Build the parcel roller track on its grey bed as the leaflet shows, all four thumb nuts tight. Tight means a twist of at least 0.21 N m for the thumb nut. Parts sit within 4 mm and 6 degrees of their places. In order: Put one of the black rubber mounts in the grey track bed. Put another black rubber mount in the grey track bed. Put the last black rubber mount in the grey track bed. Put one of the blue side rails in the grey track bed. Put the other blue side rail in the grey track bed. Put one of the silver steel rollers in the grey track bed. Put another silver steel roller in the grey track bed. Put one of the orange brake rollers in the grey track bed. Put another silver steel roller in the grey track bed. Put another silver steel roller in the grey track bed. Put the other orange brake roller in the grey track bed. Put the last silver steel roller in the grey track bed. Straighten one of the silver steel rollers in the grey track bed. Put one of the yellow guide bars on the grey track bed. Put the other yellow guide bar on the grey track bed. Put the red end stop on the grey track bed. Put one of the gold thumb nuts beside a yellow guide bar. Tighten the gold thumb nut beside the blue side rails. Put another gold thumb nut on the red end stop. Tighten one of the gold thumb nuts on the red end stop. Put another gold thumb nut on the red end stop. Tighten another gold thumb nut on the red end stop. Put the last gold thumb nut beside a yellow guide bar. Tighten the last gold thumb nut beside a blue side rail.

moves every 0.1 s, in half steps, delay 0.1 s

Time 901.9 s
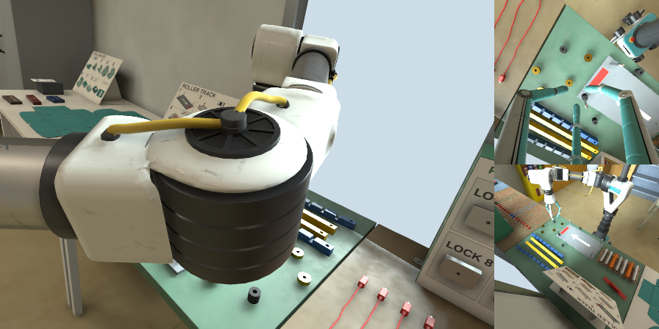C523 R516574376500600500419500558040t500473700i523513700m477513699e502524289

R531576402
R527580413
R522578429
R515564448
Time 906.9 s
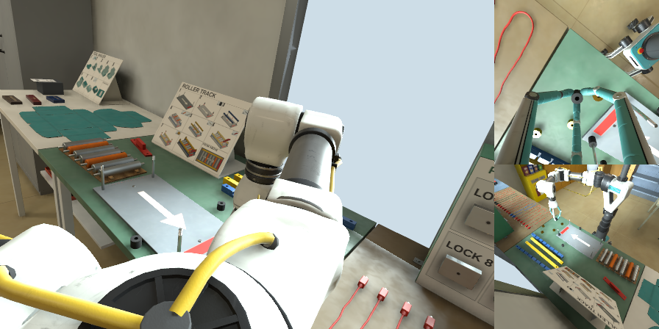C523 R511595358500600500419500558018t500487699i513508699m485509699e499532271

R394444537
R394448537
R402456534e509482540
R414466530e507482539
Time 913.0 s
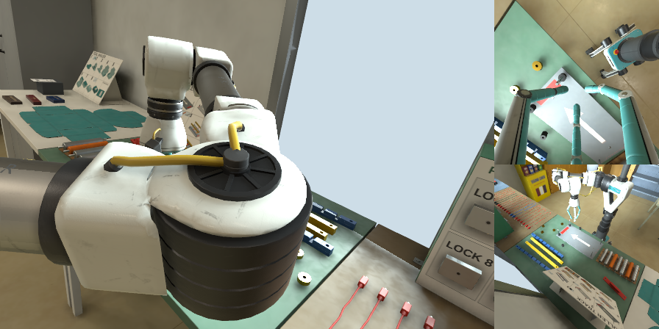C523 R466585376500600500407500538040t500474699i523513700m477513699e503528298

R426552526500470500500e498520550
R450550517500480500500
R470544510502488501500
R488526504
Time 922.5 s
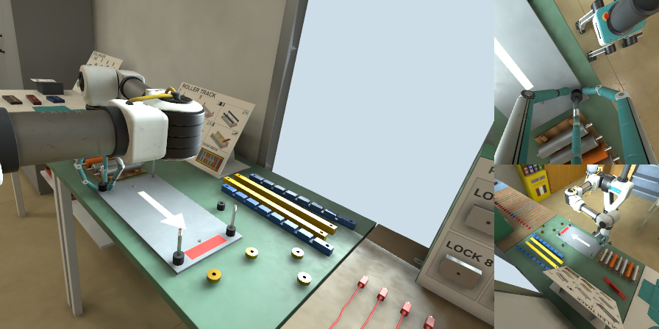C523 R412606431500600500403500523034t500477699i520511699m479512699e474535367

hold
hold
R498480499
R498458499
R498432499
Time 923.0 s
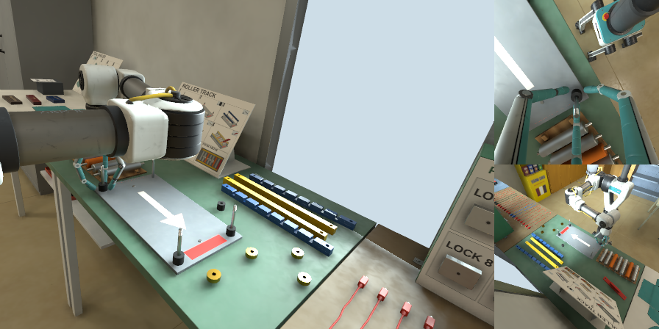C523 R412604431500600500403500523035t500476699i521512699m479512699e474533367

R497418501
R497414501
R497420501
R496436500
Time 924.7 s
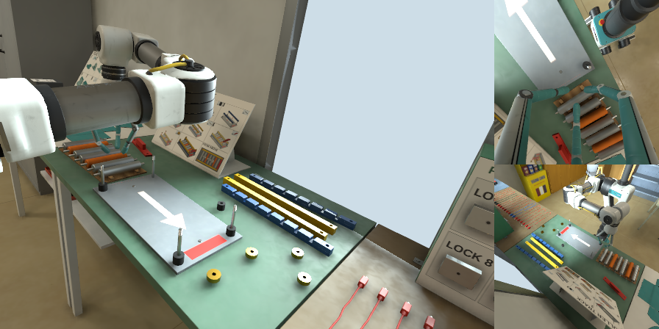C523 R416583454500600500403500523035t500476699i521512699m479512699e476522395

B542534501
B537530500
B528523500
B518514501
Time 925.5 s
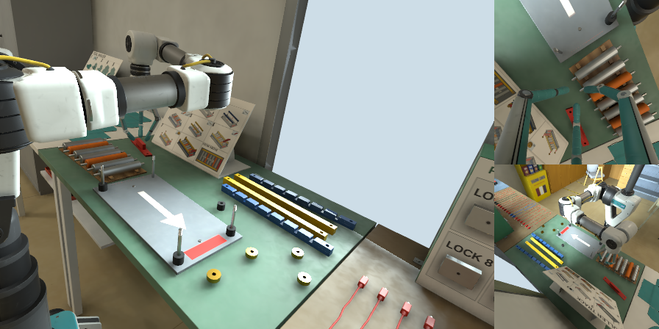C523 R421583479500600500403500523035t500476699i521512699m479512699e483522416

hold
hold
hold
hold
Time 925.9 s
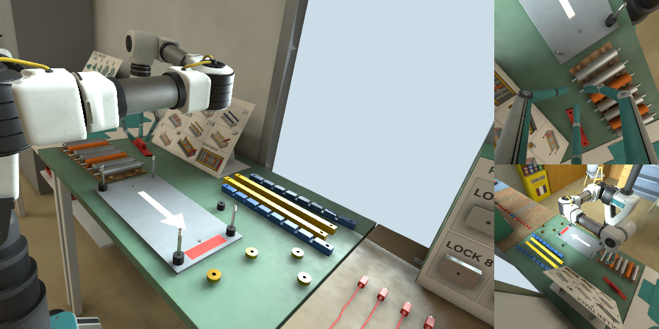C523 R421583479500600500403500523035t500476699i521512699m479512699e482522416

hold
R501498498t500499500i501501500m499500500
R516492489t500498500i502501500m498501500
R539488474
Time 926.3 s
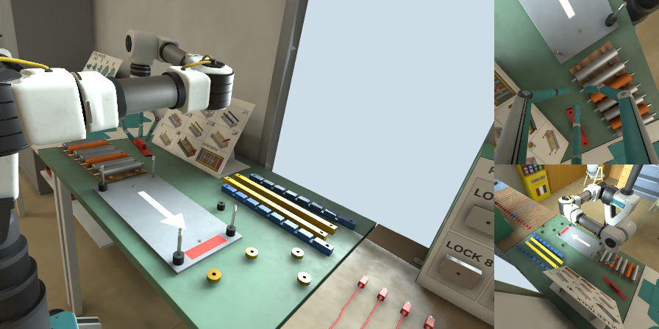C523 R422583479500600500403500523037t500475699i522512700m478512699e483522415

R570490458
R595496443
R609504435
R614510431
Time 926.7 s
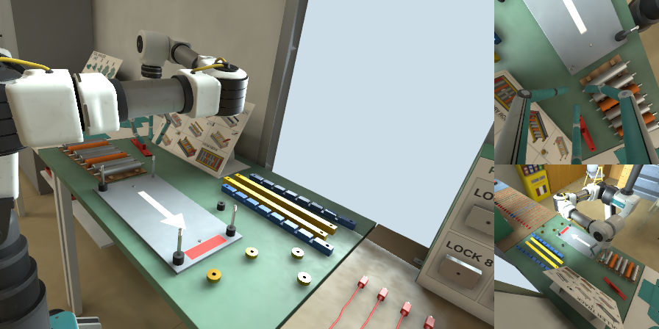C523 R437582470500600501403500523040t500474699i523513700m477513699e494523402

R614514431
R614514431
R614516431
R613518433
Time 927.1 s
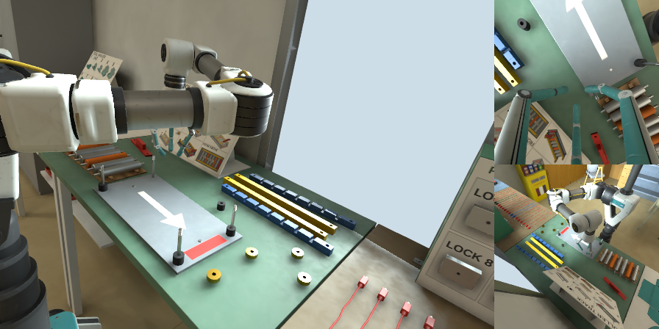C523 R458585457500600501403500523040t500474699i523513700m477513699e505526383

R613520433
R613520433
R611522432
R610524433
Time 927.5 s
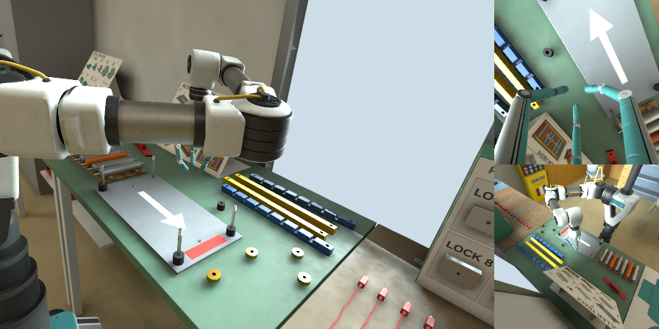C523 R478589444500600501403500523040t500474699i523513700m477513699e511530362

R604526436
R594526445
R570524458
R547522472
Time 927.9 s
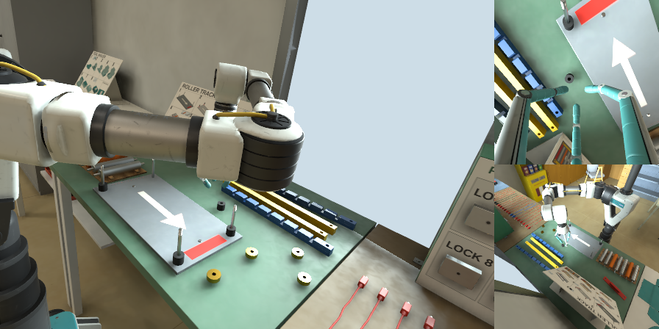C523 R495594433499600500403499523040t500474699i523513700m477513699e512533347

R523514486
hold
hold
hold
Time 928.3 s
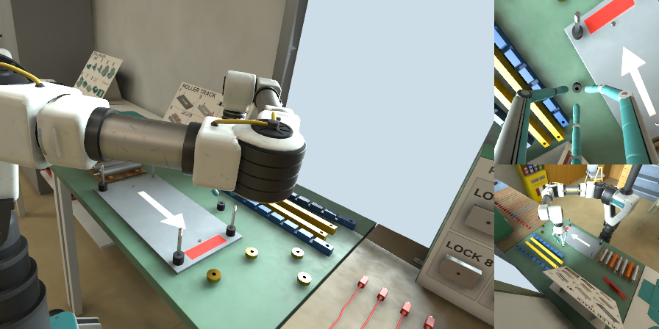C523 R499596431500600500403500523040t500474699i523513700m477513699e512534344

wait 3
R498516499
R499534497
R499548497
R498546499
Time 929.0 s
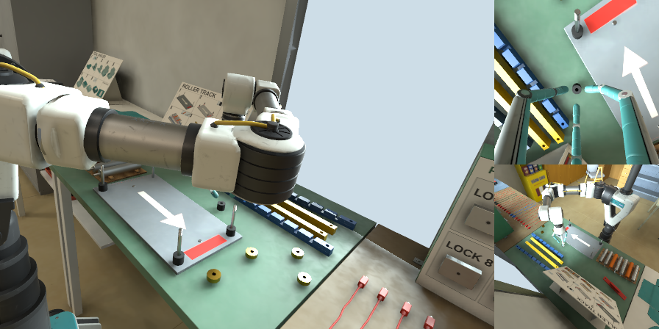C523 R499600431500600500403500523040t500474699i523513700m477513699e512536344

R497542501
R497536501
R497522501
hold
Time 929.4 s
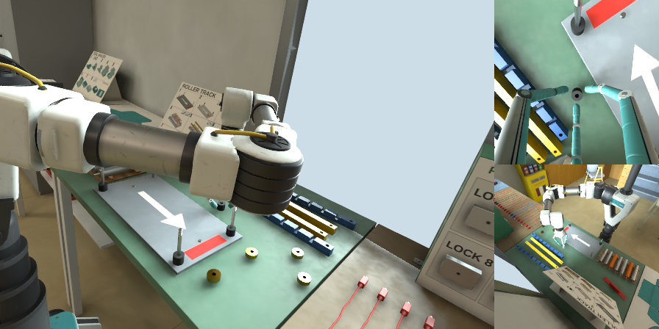C523 R499608431500600500403500523040t500474699i523513700m477513699e512539343

hold
Rt500502500i497499500m502499500
Rt500504500i495498500m504498500
Rt500504500m504498500
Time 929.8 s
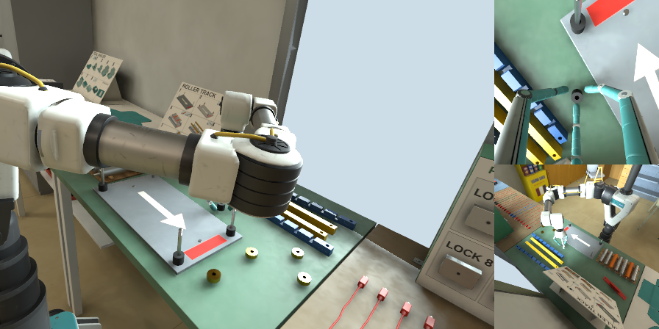C523 R499609431500600500403500523035t500476699i520512700m479512699e512539343

Rt500504500i496497500m504498500
Rt500504500i496497500m504498500
Rt500504500i496497500m504498500
Rt500504500i496498500m504498500
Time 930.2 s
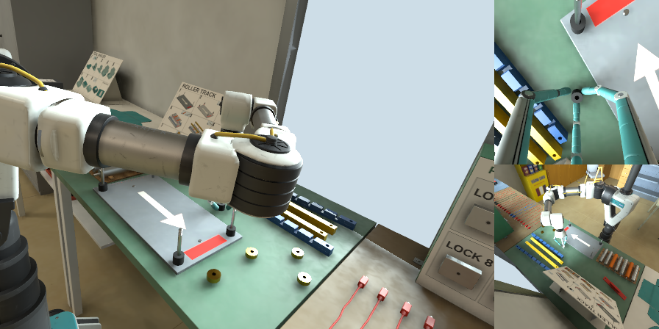C523 R499609431500600500403500523024t500481699i515508700m484509699e512539343

Rt500504500i496498500m504498500
Rt500504500i499500500m501500500
Rt500501500i498499499m502499499
Rt500504498i492496497m508496497
Rt500508497i487492495m513492495
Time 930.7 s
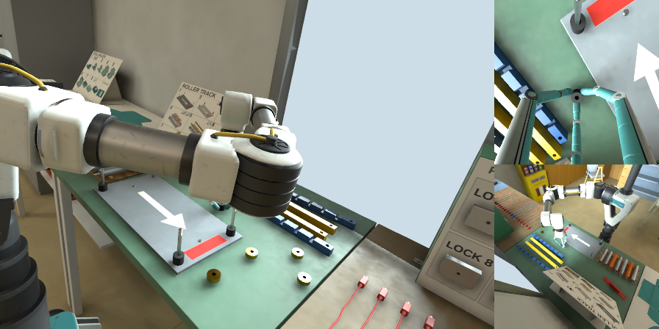C523 R499609431500600500403500523020t500484700i514508700m485509700e512539343

Rt500510496i485492494m515491494
hold
Rm514492495
hold
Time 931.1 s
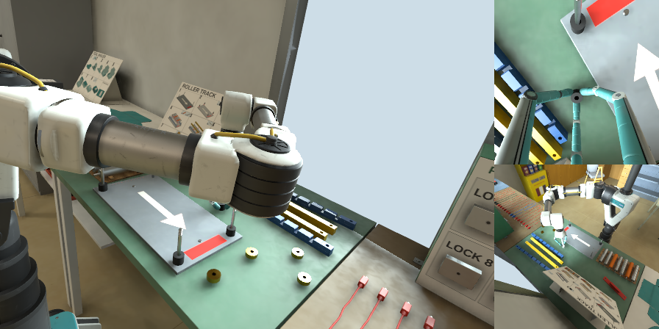C523 R499609431500600500403500523017t500485698i513507699m486508699e512539343

Ri486494495
hold
R497496501
R497480501
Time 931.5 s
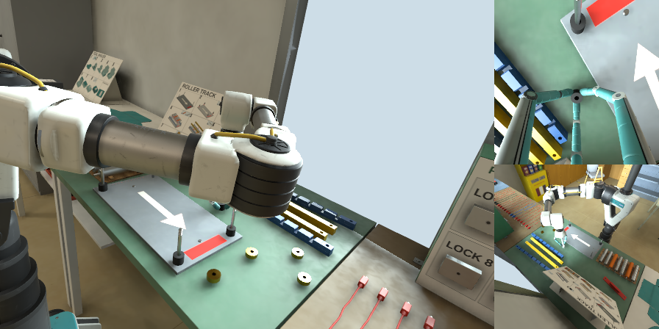C523 R499609431500600500403500523017t500486698i513507699m486508699e512539343

R492462502e501480503
R471450513
R445450525
R415450540
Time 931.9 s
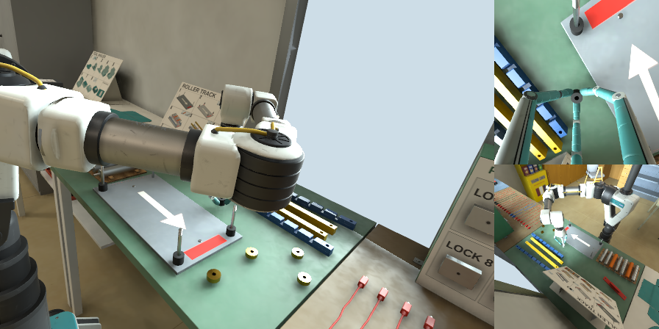C523 R496603432500600500403500523017t500486698i513507699m486508699e512536346

R397450548
R385450552
R379454553
R378458555
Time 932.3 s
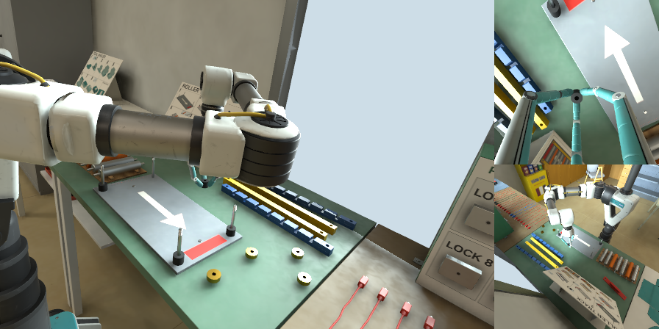C523 R479594441500600500403500523017t500486698i513507699m486508699e511532362

R378460555e474474601
R378464555
R381466554
R385472552
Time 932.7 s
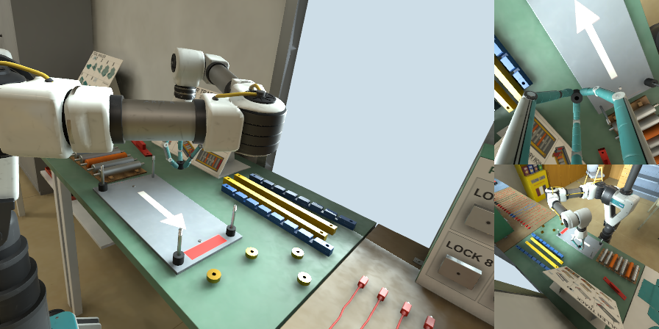C523 R458588451501600500403501523017t500486698i513507699m486508699e505527382

R397478548
R418490535
R442498523
R469502512
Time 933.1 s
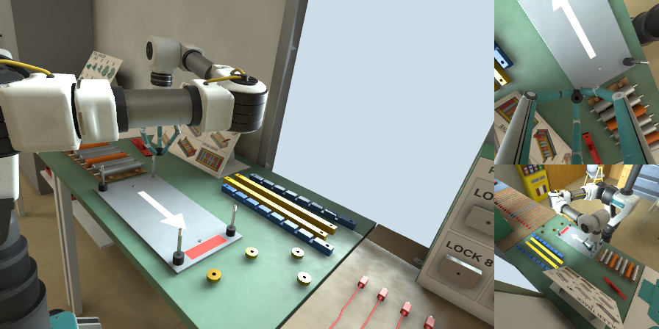C523 R441584460501600500403501523017t500486698i513507699m486508699e499525396

R485500505t500508498i485495495m515492495
hold
hold
hold
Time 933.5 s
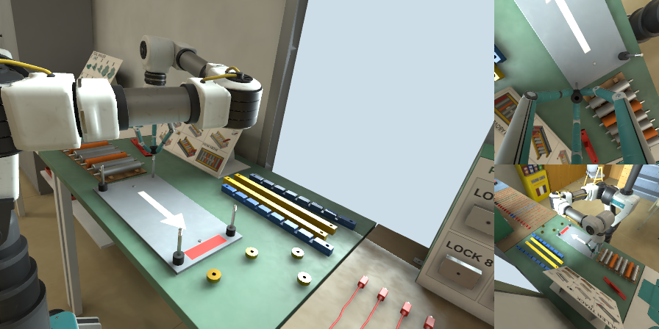C523 R438585461500600500403500523018t500486698i512508699m485508699e498525397

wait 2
R498500499
R500504500
R500508500
R499510502
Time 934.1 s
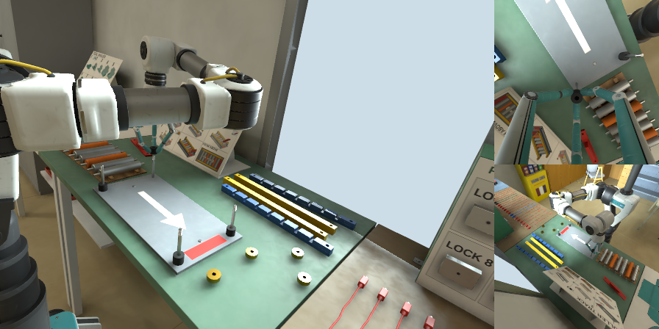C523 R439586461500600500403500523018t500486698i512508699m485508699e498526397

R497510501
R497510501
R497510501
R497510501
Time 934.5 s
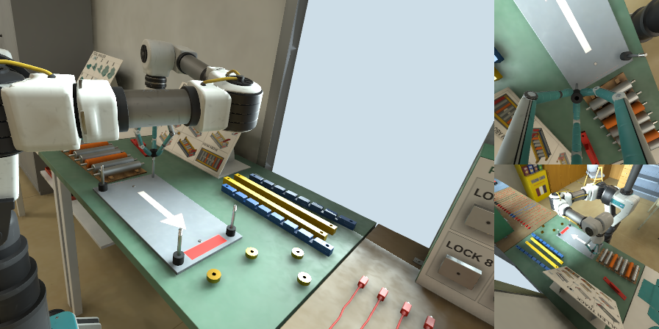C523 R439588461500600500403500523018t500486698i512508699m485508699e498527397

R497508501i486493495m516493494
hold
hold
hold
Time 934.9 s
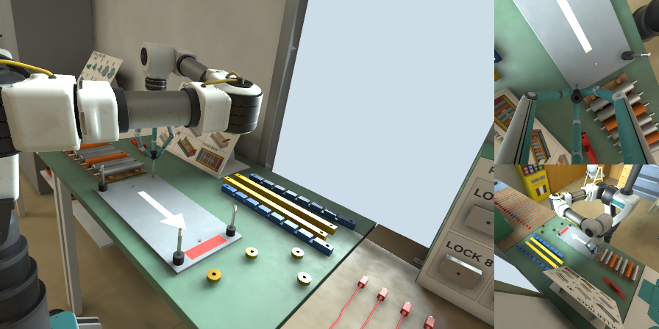C523 R439589461500600500403500523017t500486698i513507699m486509699e498528397

R497518501
R497538501
R498558499
R498564499
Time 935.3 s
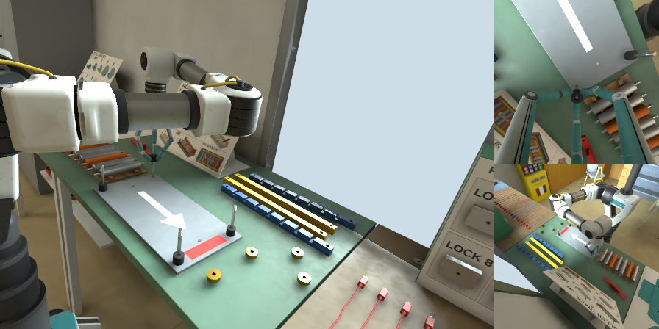C523 R439595461500600500403500523017t500486698i513507699m486509699e499531396

R497562501
R497554501
R497540501
R497526501
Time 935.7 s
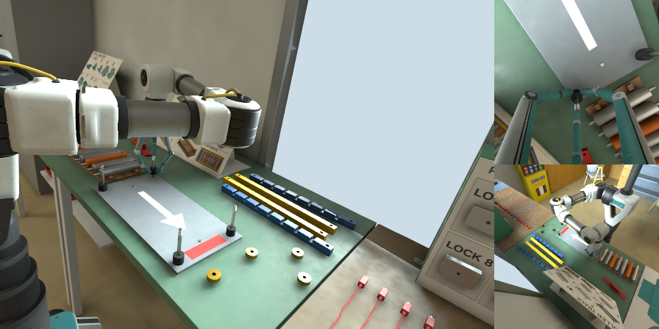C523 R439605461500600500403500523017t500486698i513507699m486509699e499536396

R497514498i485495495m515491494
hold
hold
hold
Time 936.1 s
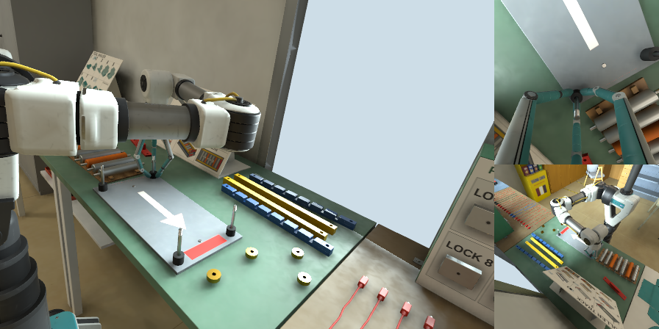C523 R439607461500600500403500523018t500486699i512507699m486508699e499537396

Rt500504499i493497498m508496498
Rt500501500i500499500m501500500
Rt500499500i501500500m499501500
Rt500498500i501501500m499501500
Rt500498500i501501500m498501500
Rt500497500i502502500m498501500
Rt500494500i506504500m495503500
Rt500494500m496502500
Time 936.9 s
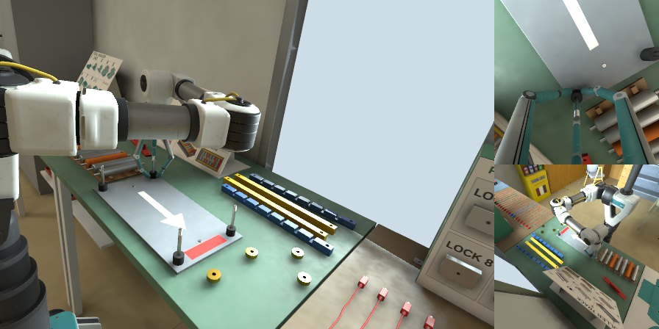C523 R439607461500600500403500523025t500481699i515509699m482510700e499537396

Ri504502500
Ri502501500
hold
hold
R497478501
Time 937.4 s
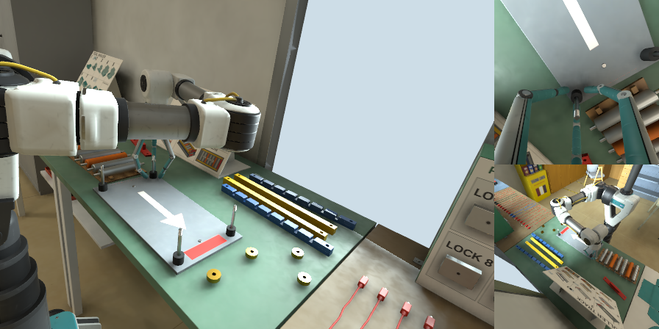C523 R439607461500600500403500523035t500476699i521512700m479512700e499537396

R497454501
R497426501
R498414499t500496501i503501500m497502500
R504418500500498500500t500493501i506503500m494503500
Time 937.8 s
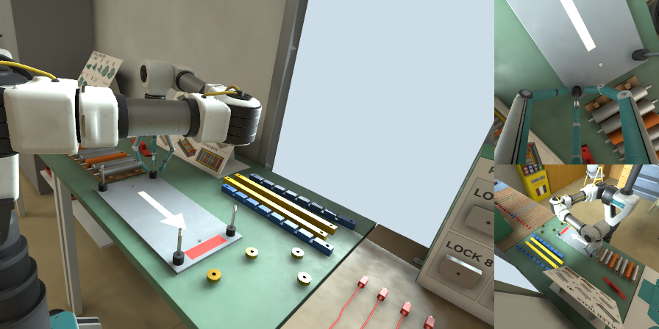C523 R439596461500600500403500523037t500475699i522513700m478512700e499532396

R516436500500494500500t500494500m495503500
R547458500500486500500
R577476500498478499500
R606488498498470499500
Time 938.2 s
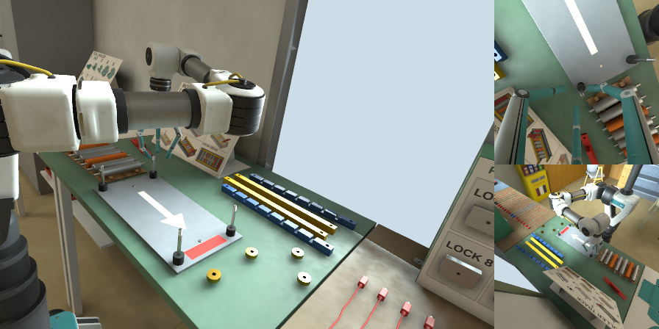C523 R446587461500600500401500515049t500469699i527515700m473515700e501528392

R620494498500466500500
R628498497500464500500
R629500498501464498500
R628504500499464497500
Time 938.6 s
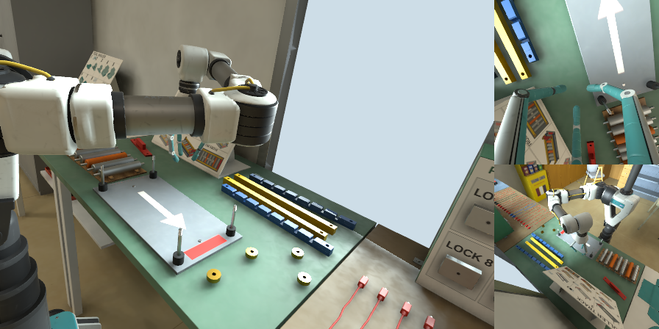C523 R469587460499600500400499494049t500469699i527515700m473515700e506528380

R628504500499462497500
R628506500501462498500
R629506498501462498500
R629506498501464498500
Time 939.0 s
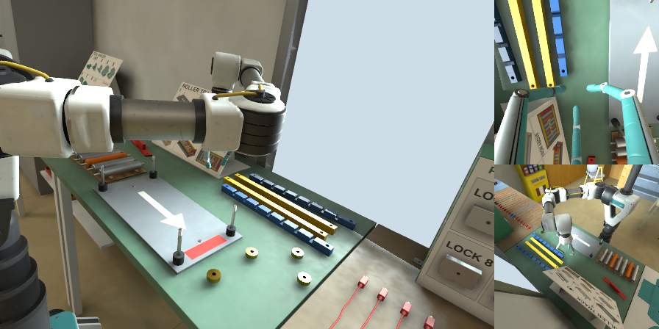C523 R492588459499600500404499471049t500469699i527515700m473515700e509529373

R629506498499464497500
R628508500501462498500
R627508499501462498500
R628510497501462498500
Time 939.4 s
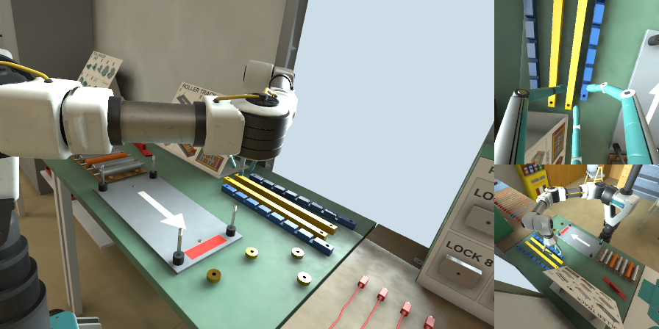C523 R516590459499600500413499450049t500469699i527515700m473515700e509530371

R628510497499464497500
R628512500501464498500
R627512499502464497500
R618514498502466497500
